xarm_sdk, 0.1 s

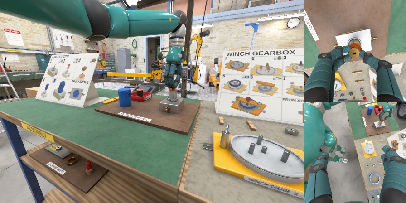R 366 -109 466, -10 62 -78, 99 17 1, 126, tips 0 -75 146, 12 74 147, -12 74 147. L 595 367 122, 0 0 -100, 99 10 0, 16, tips 0 17 145, 12 -17 146, -12 -15 146. Base. Head 46 17. Camera 172 67 205, 66 69 -30, 72 -70 0
right.set_servo_cartesian([366.4, -108.9, 466.5, 179.6, -38.7, 99.8])
right.set_gripper_position(850)
right.move_thumb(0.0, -74.9, 145.6)
right.move_index(11.5, 73.6, 146.7)
right.move_middle(-11.5, 73.6, 146.7)
left.set_servo_cartesian([595.1, 367.2, 122.2, 179.8, 0.1, 95.9])
left.set_gripper_position(107)
left.move_thumb(0.0, 16.8, 144.8)
left.move_index(11.5, -17.4, 146.0)
left.move_middle(-11.5, -14.9, 145.6)
base.move(0.0, 0.0, 0.0)
head.move(45.9, 17.4)

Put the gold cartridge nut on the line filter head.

right.set_servo_cartesian([366.3, -108.8, 466.8, 179.6, -38.7, 99.8])
left.set_servo_cartesian([593.4, 366.2, 121.1, 179.8, 0.2, 65.4])
left.set_gripper_position(7)
left.move_thumb(0.0, -3.4, 135.5)
left.move_index(11.5, 0.9, 138.7)
left.move_middle(-11.5, -1.8, 140.5)
base.move(-0.1, -0.2, 0.0)
head.move(45.8, 17.3)
